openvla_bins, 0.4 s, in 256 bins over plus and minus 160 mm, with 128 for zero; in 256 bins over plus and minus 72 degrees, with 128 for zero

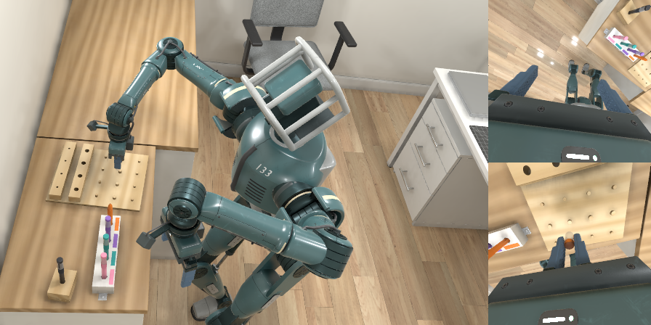R -406 -1 1697, -19 67 72, -2 -74 68, 17. L -145 205 1127, -19 67 72, -42 -72 55, 110. Base. Camera 1428, 19 -67 -72

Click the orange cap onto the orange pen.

136 155 60 129 126 126 0 128 128 128 128 128 128 255 128 128 128
